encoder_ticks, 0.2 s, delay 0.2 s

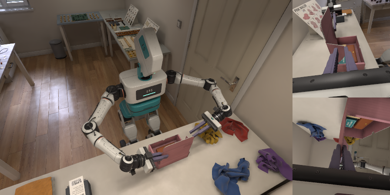R joints 84 45 -83 73 -33 65 -77, 558 -92 166, 1 91 -42, -100 1 0, 8. L joints 85 54 -79 82 -34 69 -72, 521 129 200, 0 -90 -43, -100 0 0, 20. Torso joints 271. Base. Camera 895 -398 1054, -65 32 -69, 43 90 2
3001,2563,1100,2879,1672,2789,1175,8,3015,2663,1144,2978,1658,2830,1233,20,271,0,0,2048

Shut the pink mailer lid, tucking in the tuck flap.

3001,2562,1100,2878,1672,2791,1175,0,3157,2434,1122,2710,1572,2948,1322,16,271,0,0,2048
